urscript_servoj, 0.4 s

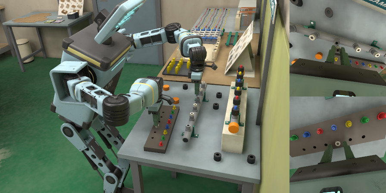R joints 117 37 -98 123 -93 83 -97, 396 -128 60, 0 0 -100, 5 -100 0, 34. L joints 128 18 -101 80 102 -85 63, 559 79 136, 1 0 -100, 5 -100 0, 17. Torso joints 418. Base. Camera 773 -1207 855, -32 81 -49, 94 33 -8
servoj([2.0481, 0.6471, -1.7171, 2.1449, -1.6206, 1.4545, -1.6883]) # right
rq_move(176) # right
servoj([2.2259, 0.3223, -1.7621, 1.3978, 1.7850, -1.4843, 1.0992]) # left
rq_move(215) # left
set_torso([0.418])
set_base([0.000, 0.000, 0.0000])

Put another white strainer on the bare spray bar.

servoj([2.0479, 0.6481, -1.7167, 2.1451, -1.6204, 1.4541, -1.6900]) # right
servoj([2.2207, 0.3268, -1.7639, 1.3843, 1.7780, -1.4842, 1.0821]) # left
rq_move(226) # left
